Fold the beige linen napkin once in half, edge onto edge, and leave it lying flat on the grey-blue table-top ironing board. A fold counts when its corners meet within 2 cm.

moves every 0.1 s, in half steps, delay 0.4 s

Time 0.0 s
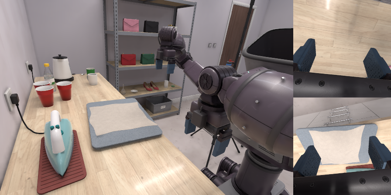C523 R528548456499600500549501413094e568543521 L544571340499600500549501413094e584539264

hold
R498508498 L498508500e488524497
R493522496500500498500e495516495 L497526497500500498500e467570493
R489540495503500497500e494532492 L493548496501500496500e445610490
R489554493503500497500e498542491 L491562496503500497500e439626490
R497556497500500498500e508546494 L496558499e440620495
R503546503e513546497 L504544501500500500500e447602500
R505540503e511544496 L503538503e452588504
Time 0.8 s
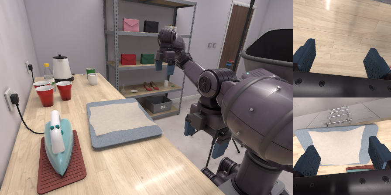C523 R526555455501600502549501413094e567546521 L543578340501600501549500413094e578551263

R502540500e512542494 L500538500e456580506
R504538501500500502500e515542495 L502538500498500502500e455578508
R507534504e524538495 L505532503e459570511
R509526506497500503500e530528492 L505522505499500504500e465548509
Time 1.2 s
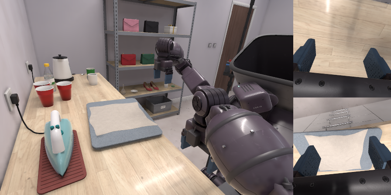C523 R526563455501600502549501413094e568556519 L543587340501600502549501413094e567574262

R507514504e535510491 L505510503e479520503
R506502501e526496494 L504500501498500502500
hold
R500500502500500500500
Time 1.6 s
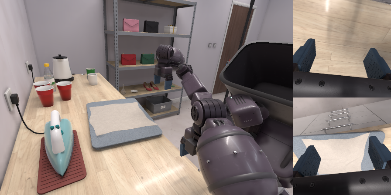C523 R527571456500600501548501413094e573563518 L544594340500600501549501413094e559588264

hold
R496504499500500500460 L498504498502500500460
R490506510500492500460 L495500523504494499460e495484511
R477512521500482500460 L485498556507486497460e490454524
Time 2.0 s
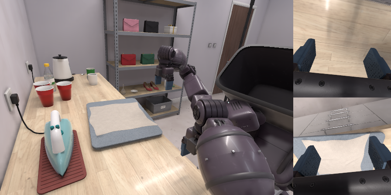C523 R528571456499600500548501413094e576563517 L544594341499600500549500413094e557587264

R462522532500470500500e495518505 L476500587512478494500e487430540
R459526538502464502500e505512503 L471500600513472495460e482426551
R458526540502462502460e512504503 L473500605515470495464e473452564
R456526539502462502461e510502502 L472500606515468495500e468478571
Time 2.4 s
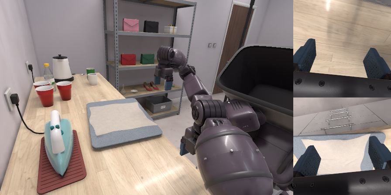C523 R524573459499600500556500417089e575565518 L542594348500600503554502416071e556583267

R456528539502462502500e499512504 L473502603515468495500
R457528536502462502500e495516503 L472502596515468495500e465514572
R462528534500462502500e502504500 L473504594517470496500
R464528535500462502500e502504500 L475506593518470494500
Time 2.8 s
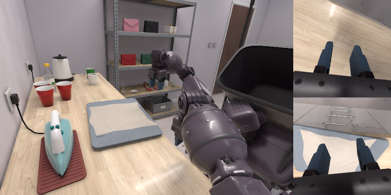C523 R515578467498600501576502435031e576566519 L536594369502599513571508430028e551573279

R466528531502460502500e495516505 L476504587515468495500
R466530531502460502500 L477506583515468495500
R465530529502462502500 L478508579515470495500
R468530526502462502500e500498500 L479508575515470495500
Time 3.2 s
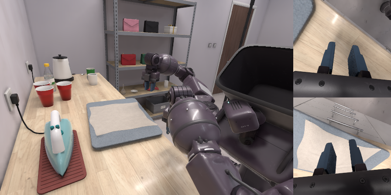C523 R508583473497600500589502455028e576568519 L531594386502597524583511446028e545575293

R470530524500462502500e505488497 L480508571515468495500
R473530527500462502500 L480508569515468495500
R474532525502460502500 L480510563515470495500
R474534523502460502500 L480512561515470495500
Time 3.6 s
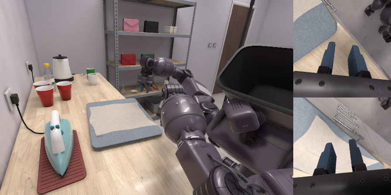C523 R501589479496600500598504482028e574572520 L527596402500594534594512467028e542575304

R479534520502462502500 L485512556515470495500
R480534518500462500500 L486514554515468495500e500498529
R480534518500462500500 L485516550516468493500e503482523
R480534516502462502500 L486514544515470495500e504474517
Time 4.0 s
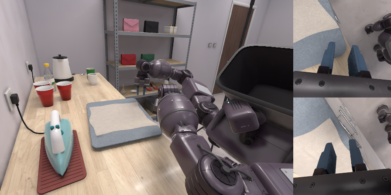C523 R495596484495600499599505514028e573574520 L522598417494590544599510493028e541577313

R487524511502472502500 L491510529511478496500e504480511
R493512505 L493504513e503488505
hold
R502500498500500500500 L502500500
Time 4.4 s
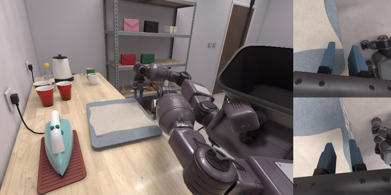C523 R491603488495600498592505539028e571578521 L520601427487585551599506515028e541575319

hold
hold
R500514500 L498516500
R500532498 L496532501e499506496
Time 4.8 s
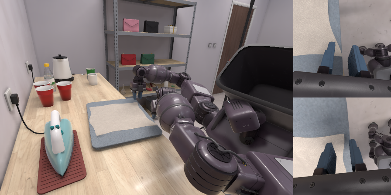C523 R490604488495600498591505542028e571578521 L519601428486584552598506517028e541573319

R498536498 L495540503e501498496
R500528500 L498530502e502490498
R502524500 L502526500e500500498
R500526500 L500526500e498508498
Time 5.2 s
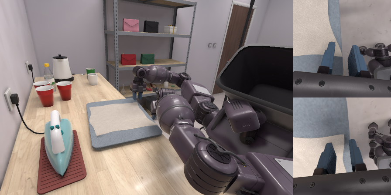C523 R490608488495600498591505542028e572579521 L518606428486584552598505517028e541574319

R498518500 L498518500
L498512500
L498512500
hold
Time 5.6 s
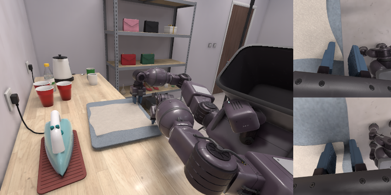C523 R490612488495600498591506542028e572580522 L519610428486584552598506517028e541574319

R498512500498500500492 L498512500498500498492
hold
R498512500498500500486 L496512501498500498485
R496512499
R494512499498500502485 L495512503498500498492
R492512498 L493512503e501496504
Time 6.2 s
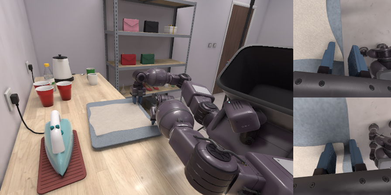C523 R490612488495600498591505542028e572580522 L518610428485584552598507517022e541574319

R494512499500500500500 L491514502500500498495e501494504
Le502494502
hold
L495514503498500500500
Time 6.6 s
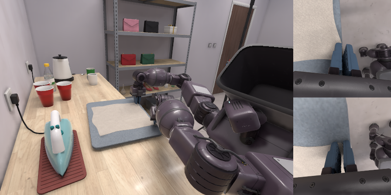C523 R490612487495600498591506542009e572580522 L519610429486584552598506517006e541573319

hold
hold
hold
hold
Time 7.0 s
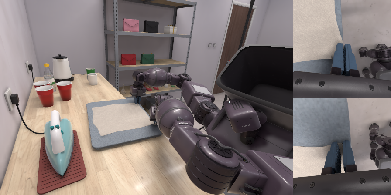C523 R490612487494600498591506542009e572580522 L518610429486584552598506517002e541572319

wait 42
R494508499 L496510501
R490494498 L490496500e497516497
R484476497 L484478497e496514499
R476456490500500500495 L475458492e498508500
R472446486500500500493 L474444488e502492498
R479464491 L479464491
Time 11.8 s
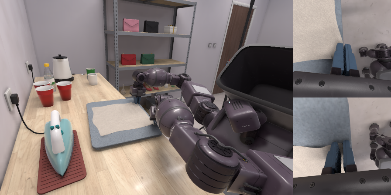C523 R489611487495600498591506542007e571580521 L517609429486584552598506517002e541572320

R491488496 L489488495
hold
L500500500
hold
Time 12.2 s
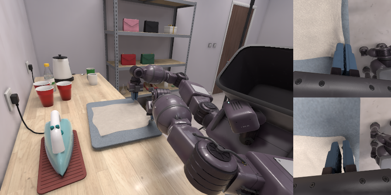C523 R485603485495600498591506542007e565578520 L513601427486584552598506517002e541572320

L500502500
hold
R500500500 L500500500
R506502501500500500533
R515504505
R525506508
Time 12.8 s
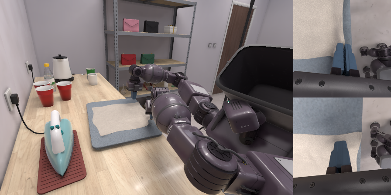C523 R485603485495600498591506542000e565578520 L512601427486584552598506517002e541572319

R527508508
R527510508
R527510508
R523506507
hold
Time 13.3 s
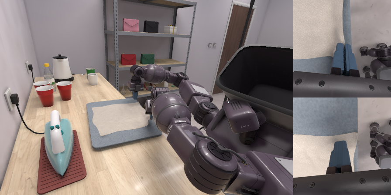C523 R489604486495600498591506542007e569579521 L512600427486584552598506517002e541572320

R504502501
hold
hold
R500508500
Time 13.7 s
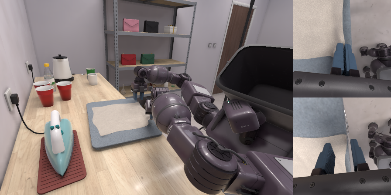C523 R493605488495600498591506542033e574580522 L513600427486584552598506517002e541572320

R498518500
R498522500
R500520500
R502516500
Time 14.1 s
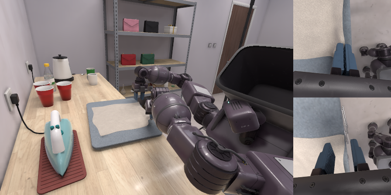C523 R493605488495600498591506542033e574580522 L512600427486584552598506517002e541572320

R500514500
R500518500
R500522500
R500516500
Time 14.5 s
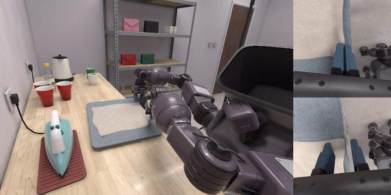C523 R493609488495600498591506542033e574581522 L512601427486584552598506517002e541572320

hold
hold
R500508500498500498491
R498508500498500498483
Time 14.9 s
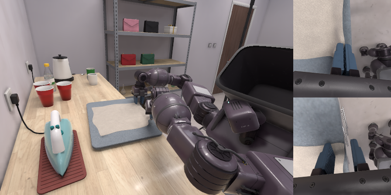C523 R493612488494600498591506542033e575582522 L513600427486584552598506517002e541572320

hold
R498508500500500498484
R498508502
R496508501500500498495
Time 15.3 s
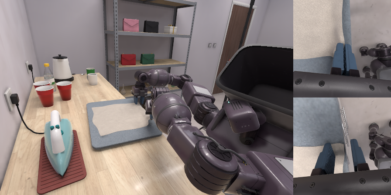C523 R493612488494600497591506542025e575582522 L513601427486584552598506517002e541572320

R496508499500500498495
hold
R498510500
hold
